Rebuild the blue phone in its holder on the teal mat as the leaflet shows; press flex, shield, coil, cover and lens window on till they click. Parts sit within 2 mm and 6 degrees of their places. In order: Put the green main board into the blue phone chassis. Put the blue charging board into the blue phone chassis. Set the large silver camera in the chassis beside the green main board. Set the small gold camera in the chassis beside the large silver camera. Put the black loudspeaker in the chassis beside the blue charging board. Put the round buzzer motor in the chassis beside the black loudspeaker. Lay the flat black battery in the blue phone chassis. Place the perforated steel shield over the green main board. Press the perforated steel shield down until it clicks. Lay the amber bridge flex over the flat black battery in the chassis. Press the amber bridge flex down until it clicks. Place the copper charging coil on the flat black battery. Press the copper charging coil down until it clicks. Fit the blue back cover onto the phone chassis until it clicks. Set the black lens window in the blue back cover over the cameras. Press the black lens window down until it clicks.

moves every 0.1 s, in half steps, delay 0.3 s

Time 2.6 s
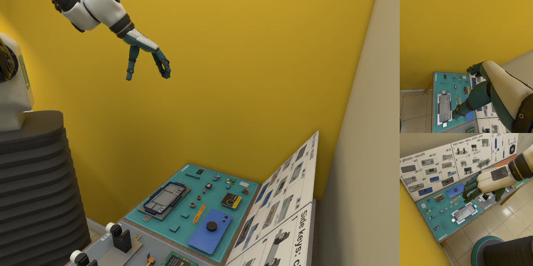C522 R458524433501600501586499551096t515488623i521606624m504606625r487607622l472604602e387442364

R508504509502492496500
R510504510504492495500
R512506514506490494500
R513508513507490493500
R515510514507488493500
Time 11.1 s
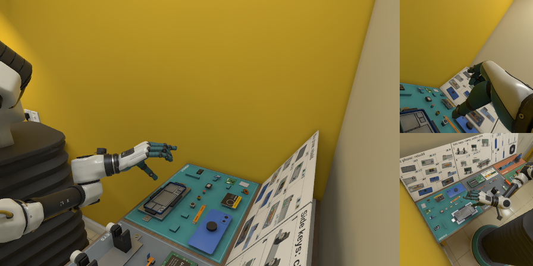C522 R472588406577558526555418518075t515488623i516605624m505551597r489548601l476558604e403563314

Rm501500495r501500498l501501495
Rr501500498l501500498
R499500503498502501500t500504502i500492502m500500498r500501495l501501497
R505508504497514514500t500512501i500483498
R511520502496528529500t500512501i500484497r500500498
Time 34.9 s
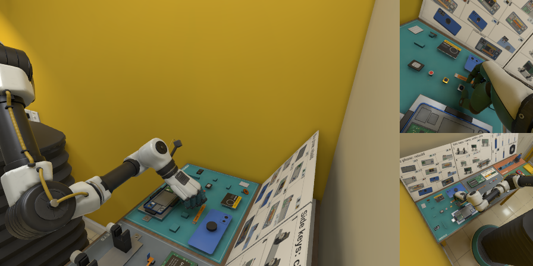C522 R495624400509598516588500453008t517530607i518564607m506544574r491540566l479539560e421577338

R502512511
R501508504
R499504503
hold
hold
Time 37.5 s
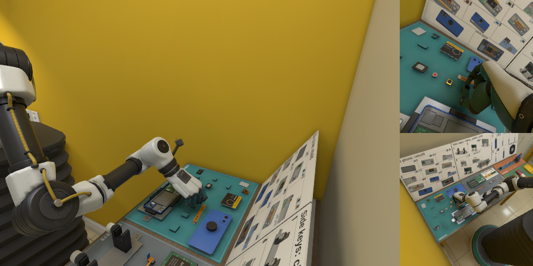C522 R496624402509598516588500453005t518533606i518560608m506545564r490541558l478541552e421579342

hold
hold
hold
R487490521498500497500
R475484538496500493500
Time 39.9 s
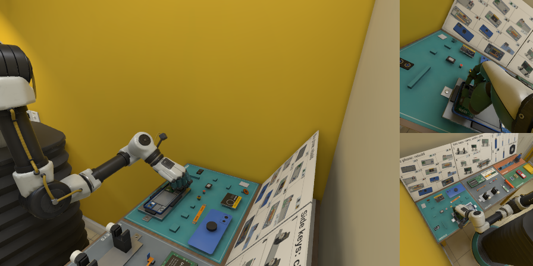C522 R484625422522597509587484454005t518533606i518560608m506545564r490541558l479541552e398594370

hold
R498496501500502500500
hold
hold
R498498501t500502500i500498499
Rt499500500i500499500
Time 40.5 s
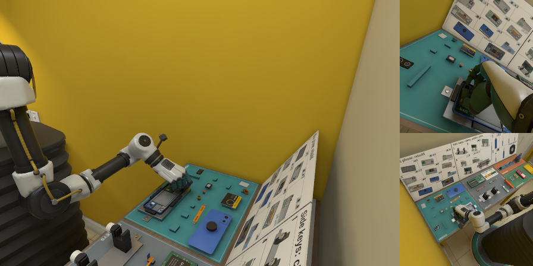C522 R484625422522597509587485453005t518533606i518560608m506545564r490541558l479541552e398594370

Rt500498500i500502500
Rt500497500i500503500
Rt501498500i500504500m500500502r500500501l500500501
Rt500499500m500499505r500498503
R498496501m500500506r500499506l500498505
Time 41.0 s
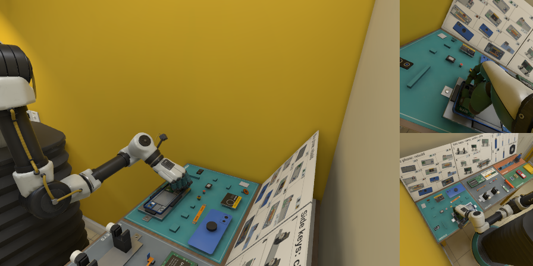C522 R484625422522597509587485453006t517531606i518561608m506545564r490541558l479541552e398594370

R498490501m500500506
R498484497m500500504l500500503
R492476488i499499499m500499503r500500502l501500502
R490478485r500500502
Rr500500502l500500502
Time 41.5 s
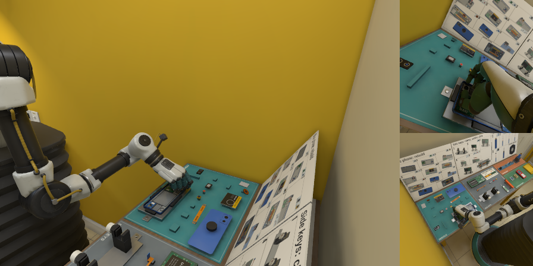C522 R484625422522597509587485453009t517530606i518564608m506544572r490540563l478539557e398594370

hold
Rl500500501
R499496503
R503494501t500501500
R519486489501500504500t500503499i500498499m500500499r500500499l500500499
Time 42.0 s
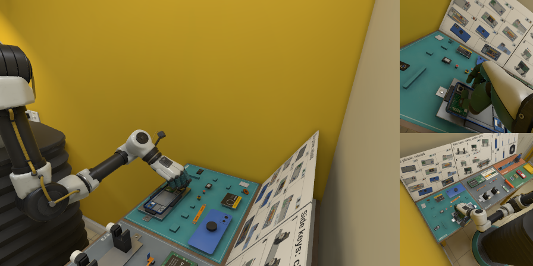C522 R483622420522597509587485453008t517530606i518564608m506543574r490540566l478539559e398594368

R541480475504500509500t500501500i500500501m500500501r499500500l501500500
R567486460508500516500t500502499i500498499m500501500r500500499
R577502453508500519500t500503499i500497499m500500497r500500497l500500497
R567518460506500515500t500500501i500499500m500500501r500500501l500500501
R544524475505500511500t500501500i500498500m500500501r500500501l500500501
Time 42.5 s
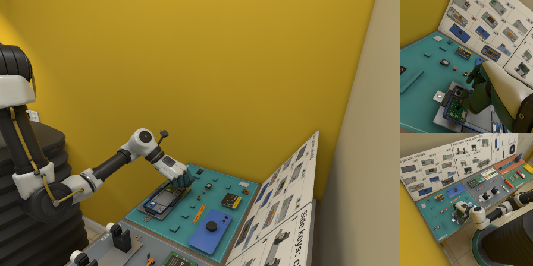C522 R488620417519598511587489453006t518532606i518563608m506543574r490540566l479539559e409591361

R519518489t500498501i500501501m500500502r500500502
R505506497t500499500
hold
hold
Ri500499500
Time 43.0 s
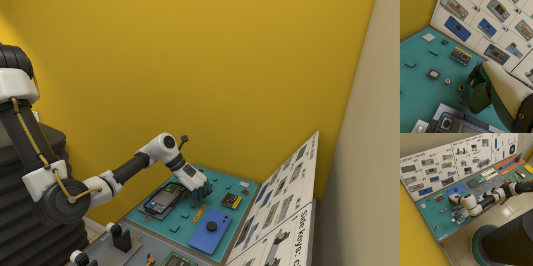C522 R500624410508598516588500453005t518533606i518562608m506543574r490540566l479539559e421584353

R502502506
R505508514500502500500
R506514515
R503514512
R502512506
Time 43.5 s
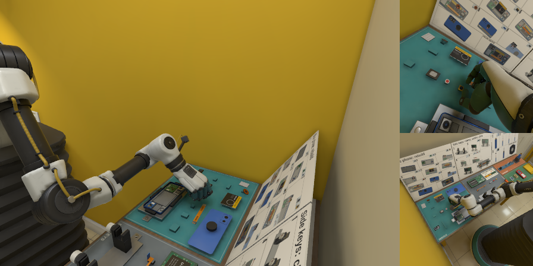C522 R500625410509598516588500453005t517532606i518561608m506543574r490540566l479539559e421585355

R499506503
hold
hold
Rt500505500i500495500
hold
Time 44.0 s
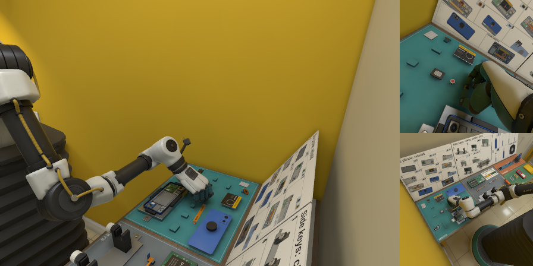C522 R501628412508598515588500452005t517532606i518561608m506543574r490540566l479539559e420586357

Ri501495500
Rt500499499i500498499
Rt501501498i501496497m500500499r500500498l500500499
Rt501502498m500500497r500500497l500500497
Rt501504498i501496498r500500497l501500497
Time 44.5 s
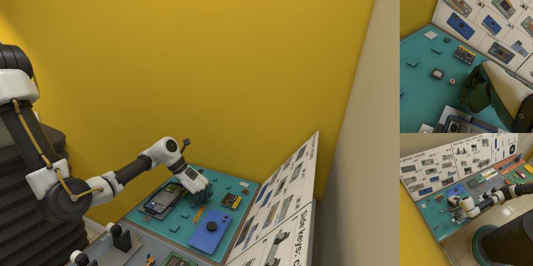C522 R501628412509598516588500452001t517534607i518558609m506543574r490540566l479539559e420586357

R498492501t500504498m500500497r500500497
R498488501m500500497r500500497l501501498
R498480501m500500497r500500497l500500498
R497476502m500500497r500500497l500500498
R497480502t500504498m500500497r500501498l500500498
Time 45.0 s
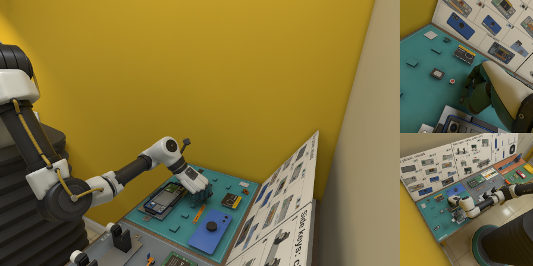C522 R501627412509598516588500452002t518534606i519557608m507543570r490540562l479540556e420586357

hold
Rm500501498r500501499l500501499
hold
Rm500501499r500501499l500501499
R486492505499500498500
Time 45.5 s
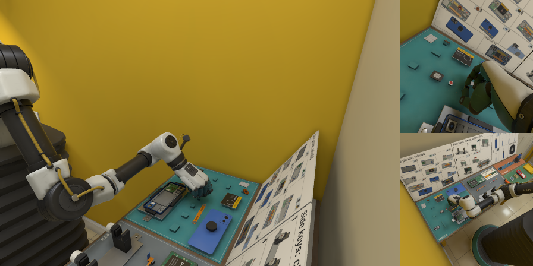C522 R501624412509598516588500452002t518534606i519557608m507544566r490541559l479540553e421585357

R463484513497500495500
R434482523496500491500
R415490528495500486500
R416502526495500486500
R435512522498500489500
R461514514498498494500
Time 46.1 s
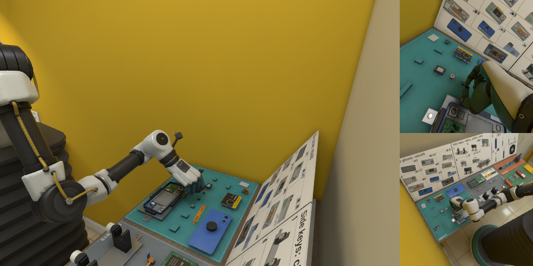C522 R491622416514598513587494452002t518534606i519557608m507545565r490542558l478541552e411590360

hold
R496502501
hold
hold
R498500504500502500500
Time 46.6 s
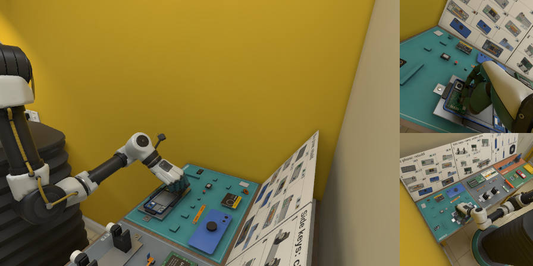C522 R482624418519597512587489453002t518534606i519557608m507545565r490542558l478541552e399594364

R497502502500504500500
R498502501500504500500
R500500500
R501500502
hold
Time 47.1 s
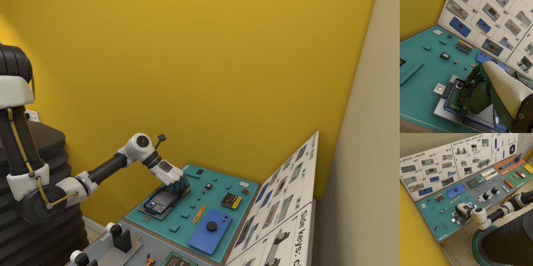C522 R482625418519597512587489451002t518534606i519557608m507545565r490542558l478541552e398594365

hold
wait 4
Rt500502499i500498499
Rt500499500i500499500
Rt500498500i500502500
Rt500497501i500503500
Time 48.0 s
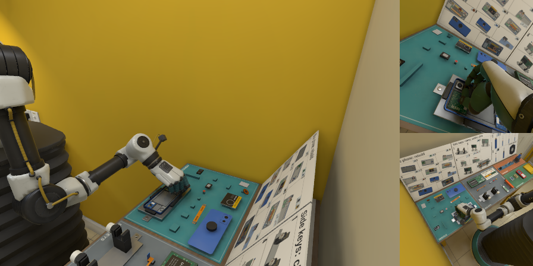C522 R482626418519597512586489451002t518534606i519558608m507545565r490542558l478541552e399594365

Rt500499500i500504500m500500502r500499502l500499501
Ri499503500m500499505l500499504
R498494501m500500506r500498503
R498490501m500500506r500498503l500500502
R495484496m500499504r500498503l500500502
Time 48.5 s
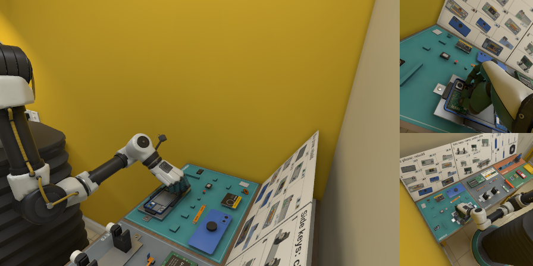C522 R482626418519597512586489451006t518531607i519561608m507544566r490541559l478540553e399594365

R492478488m500500502r500500502
R491478487m500500502r500500502
R493486493r500501503l501499503
hold
Rl501500501
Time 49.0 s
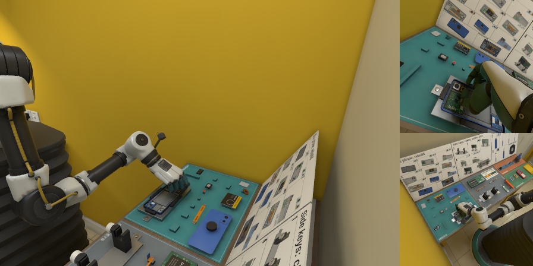C522 R481622416519597512586489451006t518532606i518562608m507544573r490539563l478540557e399593363

hold
R502496503t500497500i500503500
R521488510501500502500
R546480517501500504500
R575482529501498509500
R592492536502498511500
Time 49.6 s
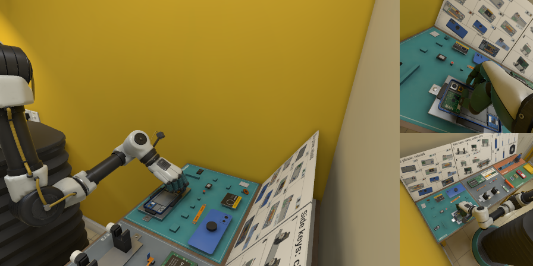C522 R481622416519597512586489451008t518530606i518564608m507544574r491540566l479540559e400593363

R599504539502498511500
R591512538504498509500
R572518531503498508500
R548520521
R524516510501498502500
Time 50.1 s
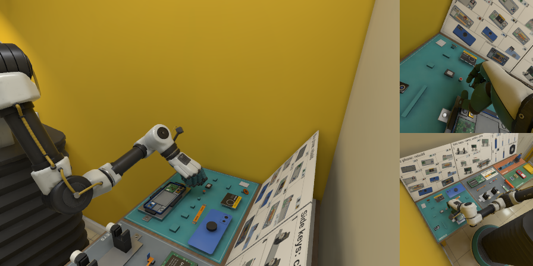C522 R501621424511598514588497452010t518529606i518565608m507544574r491540566l479540559e420589373

hold
hold
hold
hold
hold
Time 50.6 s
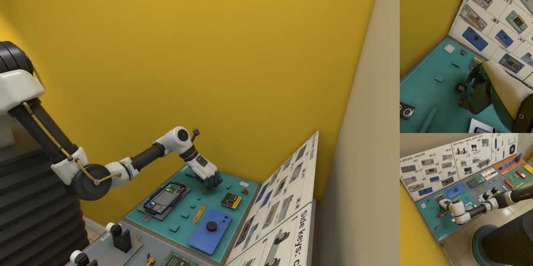C522 R510625427508599515588500453010t518529606i518565608m507544574r491540566l479540559e424587377

R501504509
R506512515
R503516515
R501512509
R499508503
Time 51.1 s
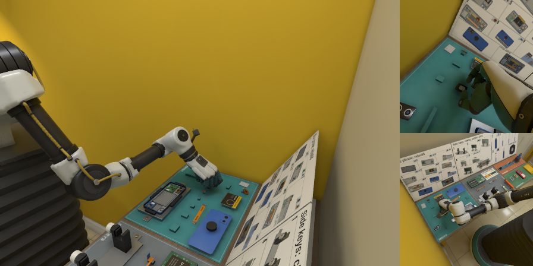C522 R510626429508598515588500453010t518529606i518565608m507544574r491540566l479540559e424587379

hold
hold
hold
Rt500505500i500495500
hold
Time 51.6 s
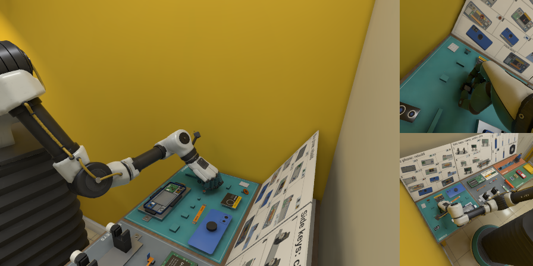C522 R511628430508598515588500453010t518529606i518565608m507544574r491540566l479540559e424587381

Ri501495500
R497498499t500499499i500498499
Rt500502498i501496497m500500498r499501498l500500499
Rm500500497r500500497l500500497
R498494501t501504498i501496498m500500497r500500497
R498490501m500500497r500500497l500500498
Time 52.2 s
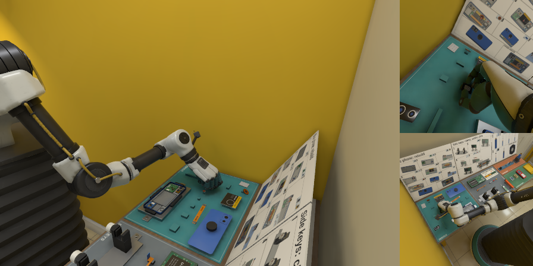C522 R511628430508598515588500453007t518530606i518561608m507544574r490540565l479540559e424587380

R498484501t500504498m500500497r500500497l500500498
R497476499m500500497r500500497l500501498
R497476499
Rm500500497r500501498l500501498
hold
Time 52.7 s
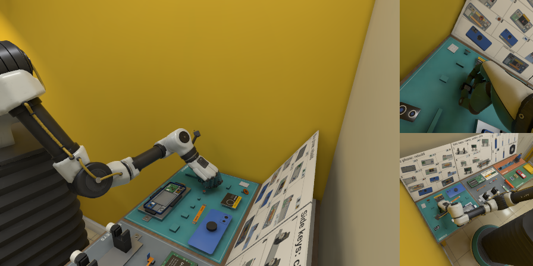C522 R511627430508598515588500453007t518531606i518562608m507544569r490540561l479540555e424587380

hold
R477488484m500501498r499501499l500500499
R453480467
R426480448
R412486439503500501500
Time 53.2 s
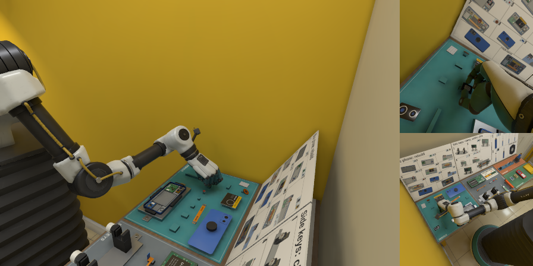C522 R510624429508598515588500453007t518531606i518562608m507544565r490541558l478541553e424587379

R404490432
R402494431
R404498432501500502500
R405502434
R409506436501500502500
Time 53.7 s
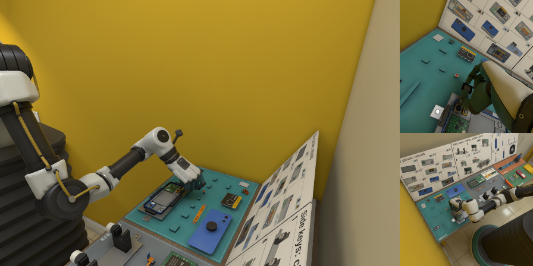C522 R490621414508598517588500453007t518531606i518562608m507545564r490541558l478541552e413588356

R416510443501500502500
R434514456
R454516471501500502500
R479510487
R493504497
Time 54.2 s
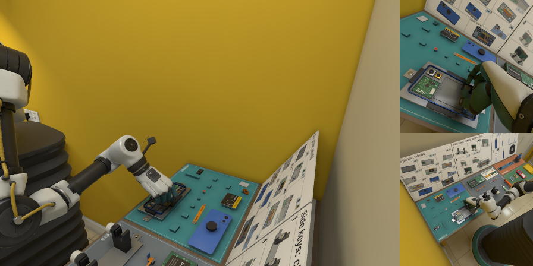C522 R469623399508598518588502453007t518531606i518562608m507545564r490541558l478541552e399583335

hold
hold
hold
hold
hold
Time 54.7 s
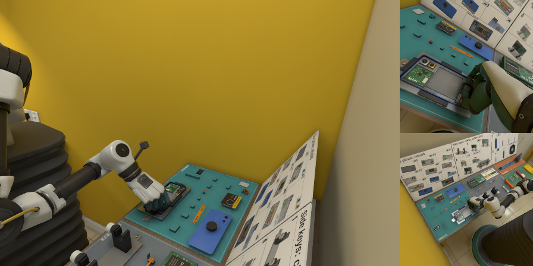C522 R466625397507598518588502453007t518531606i518562608m507545564r490541558l478541552e397582333

hold
hold
hold
R499498506
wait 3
R499500503
R499502503
R499504503
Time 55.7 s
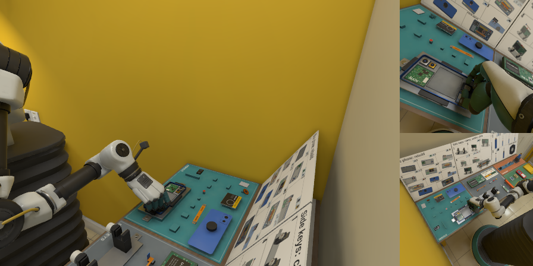C522 R466625398507598518588502453007t518531606i518562608m507545564r490541558l478541552e396582333

hold
R499500503
hold
hold
hold
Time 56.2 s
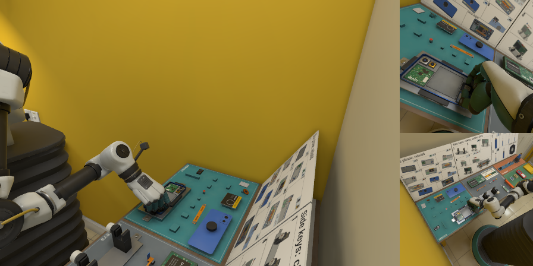C522 R466626398507598518588502453007t518531606i518562608m507545564r490541558l478541552e396582334

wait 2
Rt500502499i500498499
Rt499500500i500499500
Rt500498500i500502500
Rt500497500i500503500
Rm500500502r500500501l500500501
Rm500499505r500500502l500500503
R499496503m500499507r500499506l500500503
R499492503l501498505
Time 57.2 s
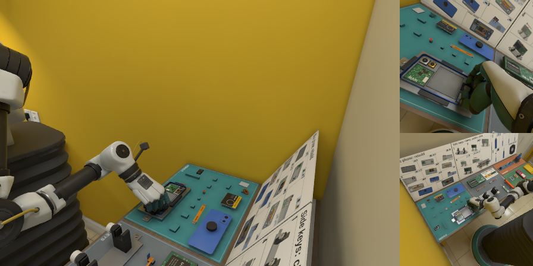C522 R466626398507598518588502453010t518529606i518564608m507545564r490541558l478541552e396582334

R497486499m500500504r500499504l501498503
R492478491m500500503l501499503
R489478488r500500502
R493486493
hold
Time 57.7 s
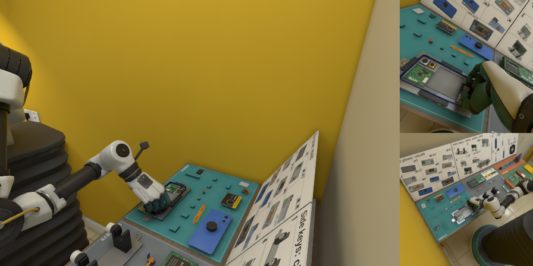C522 R466624397507598518588502453011t518528606i518565608m507544573r490540564l478539558e397581332

hold
hold
R523488516t500501499i500499499
R547480531t500504499i500496499m500500498r500500498l500500499
R577480547497500499500t500501500i500499500m499500500r501500500l500500501
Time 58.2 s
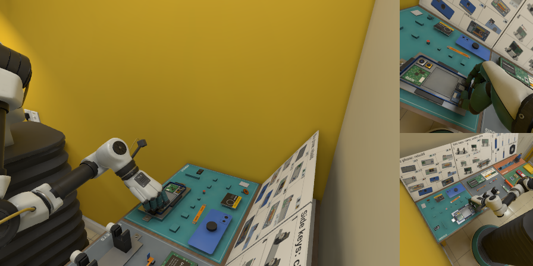C522 R465622395507598518588502453011t518528606i518565608m507544574r490540566l479539559e398579330

R591490556t500503499i500498499m500500499r500500499l500500499
R601496564496500498500t500499500i500499500m500500501r500500501l500500501
R601502564t500502499i500497499m500500499r500500499l500500499
R599508561t500500501i500500501m500500501r500500501l501500501
R594512557499500498500t500503500i500498500m500500499r500501499l501500499
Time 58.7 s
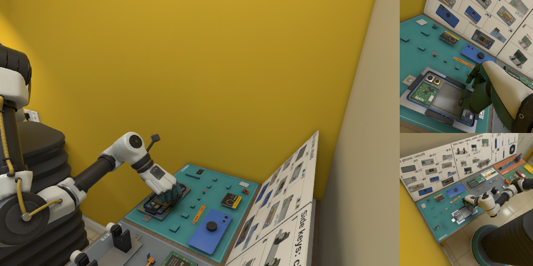C522 R480620404507598517588502453007t518531605i518562607m506544573r490540565l478539559e413583343

R573518547t500500501i500500501m500500501r500500501l500500501
R551520533499500498500m500500501
R524514518
R509504506
R498498501
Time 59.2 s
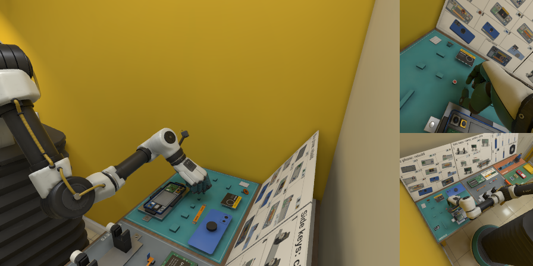C522 R502623417508598516588501453004t518533606i518561608m506543573r490540565l479539559e422587364

hold
hold
hold
hold
R497496499
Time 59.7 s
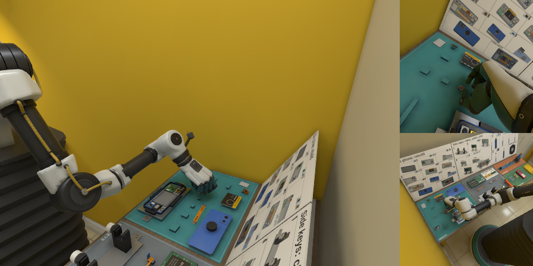C522 R505624419508598516588500453005t518532606i518561608m506543574r490540566l478539560e422587365

hold
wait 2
R503504508500490500500
R506512513500482500500
R506516513499482498500
R503514508499490498500
